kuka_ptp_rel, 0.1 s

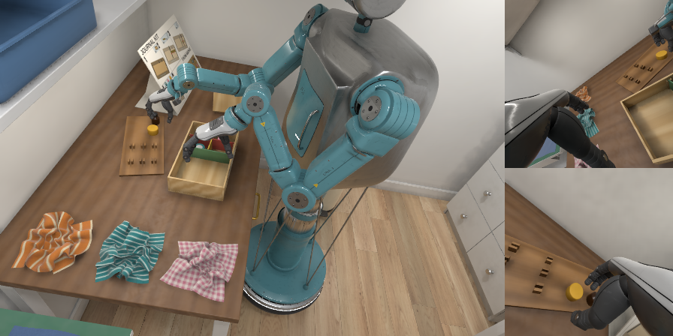R joints 28 13 -15 85 -4 -76 39, 558 -277 95, 0 0 -100, 90 -43 -1, 53, tips 15 13 124, 21 81 126, 4 81 125. L joints 21 -3 -29 131 -13 -115 21, 401 92 244, -1 0 -100, -100 0 1, 96, tips 15 12 123, 21 -106 124, 4 -106 125. Torso joints 401. Base. Camera 465 742 853, -20 -69 -70, -98 15 14

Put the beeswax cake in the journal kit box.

R: PTP_REL {A1 1.42, A2 -0.28, A3 -0.02, A4 -3.94, A5 0.07, A6 2.54, A7 -0.14}
R: GRIP(53.4)
